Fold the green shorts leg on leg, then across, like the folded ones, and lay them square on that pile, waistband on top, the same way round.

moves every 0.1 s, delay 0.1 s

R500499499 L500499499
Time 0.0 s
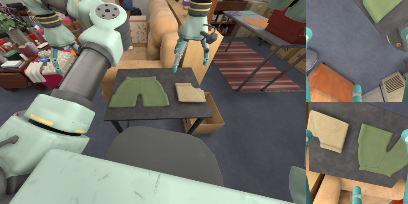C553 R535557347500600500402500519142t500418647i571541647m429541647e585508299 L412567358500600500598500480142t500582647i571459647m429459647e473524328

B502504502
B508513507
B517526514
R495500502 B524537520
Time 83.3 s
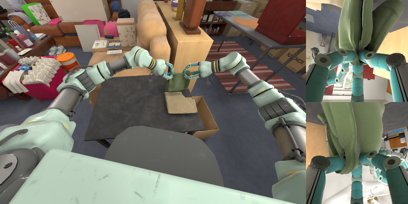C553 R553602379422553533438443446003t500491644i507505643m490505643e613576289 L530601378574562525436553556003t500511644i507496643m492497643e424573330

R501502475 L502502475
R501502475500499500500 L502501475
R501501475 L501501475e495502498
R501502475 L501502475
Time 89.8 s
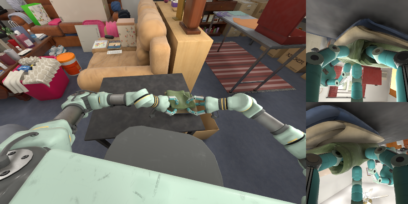C553 R556624337422553533438443446031t500476647i521512646m479512647e633589254 L533624335574562525436553556032t500526646i520488647m480488647e419594320

Li502499500m498499500
L499498500
R500498500t500499500i501501500m499501500 Lt500502500i501500500m499500500
R501498500 L498498500t500501500
R503498500t500498500i502501500m498501500 L496498499t500502500i502499500m498499500
R505498500 L494498499t500501500
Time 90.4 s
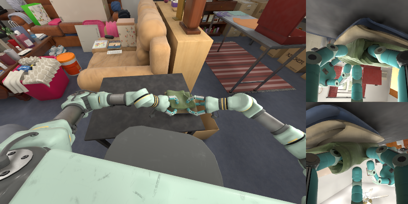C553 R557624337422553533438443446036t500474647i523513647m477513647e633589254 L533624335574562525436553556038t500529646i523487647m477487647e419594320

R508498500t500498500 L491498499t500502500
R510498500 L489498499
R512498500t500498500i501501500m499501500 L487498499i501499500m499499500
R514498501t500499500 L485497500
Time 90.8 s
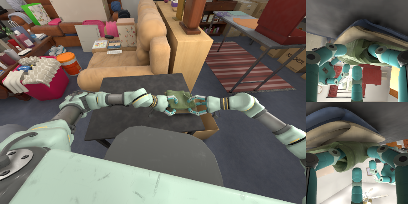C553 R559624337422553533438443446039t500472647i524514647m476514647e633588253 L530624335574562525436553556041t500530646i524486647m476486647e416594319

R515498501t500498500i502501500m498501500 L484497500t500501501i502499500m498499500e485493497
R516497501 L483497500t500500501
R517497501t500498500i502501500m498501500 L483497499i502499500m498499500
R517497501 L483497499
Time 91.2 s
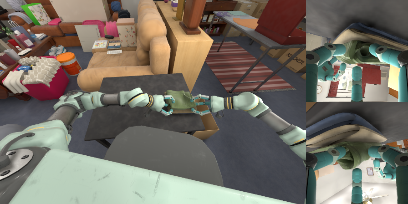C553 R564623337422553533438443446043t500470646i526515647m474515647e634587252 L525623335574562525436553556044t500531647i526485647m474485647e411592317

R516497501t500498500 L484497499t500501500
R515498501t500499500 L485498500
R513498501t500499500i501501500m499501500 L486498500t500502500i501499500m499499500
R511498501t500499500 L488498500
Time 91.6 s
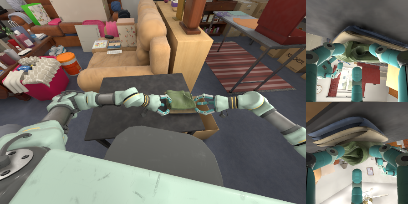C553 R570623338422553533438443446046t500469647i527515647m473516647e635586251 L520623336574562525436553556046t500531647i527485647m473485647e406590315

R508498500t500498500i502501500m498501500 L490498499i502499500m498499500
R506498500 L493498499
hold
hold
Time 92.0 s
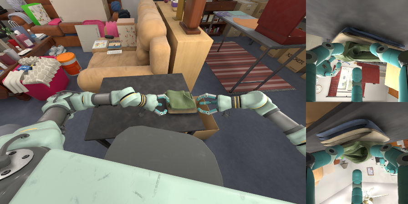C553 R572623338422553533438443446050t500467647i528516647m472517647e635585251 L517622336574562525436553556050t500532647i528484647m472484647e404590314

L499499499
hold
L499499499
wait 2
R499497499t500502500i497498499m504498499 L499497499i499501500m501501500
R499494499t500506498i492495497m509495497 L499494499t500498500m501500500
